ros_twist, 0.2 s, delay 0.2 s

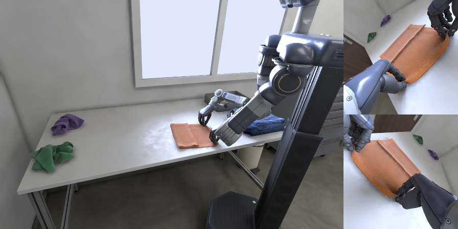R 387 -241 817, 3 3 -100, 73 68 5, 0, tips 15 36 125, 21 52 126, 5 52 125, -13 47 121, -28 49 109. L 292 -59 817, 4 1 -100, -98 -21 -4, 0, tips 16 -36 126, 22 -51 126, 7 -51 125, -13 -47 122, -27 -49 109. Base. Camera 285 961 1491, 25 -85 -46, -95 -30 4

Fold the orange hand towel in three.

right_twist: {linear: {x: 0.040, y: 0.024, z: 0.082}, angular: {x: -0.06, y: 0.06, z: 0.00}}
right_gripper: {position: 0.000}
right_thumb: {thumb_x: 0.000, thumb_y: 0.000, thumb_z: 0.000}
right_index: {index_x: 0.000, index_y: 0.000, index_z: 0.000}
right_middle: {middle_x: 0.000, middle_y: 0.000, middle_z: 0.000}
right_ring: {ring_x: 0.000, ring_y: 0.000, ring_z: 0.000}
right_little: {little_x: 0.000, little_y: 0.000, little_z: 0.000}
left_twist: {linear: {x: 0.032, y: 0.022, z: 0.088}, angular: {x: -0.02, y: 0.07, z: -0.01}}
left_gripper: {position: 0.000}
left_thumb: {thumb_x: 0.000, thumb_y: 0.000, thumb_z: 0.000}
left_index: {index_x: 0.000, index_y: 0.000, index_z: 0.000}
left_middle: {middle_x: 0.000, middle_y: 0.000, middle_z: 0.000}
left_ring: {ring_x: 0.000, ring_y: 0.000, ring_z: 0.000}
left_little: {little_x: 0.000, little_y: 0.000, little_z: 0.000}
cmd_vel: {linear: {x: 0.000, y: 0.000}, angular: {z: 0.00}}
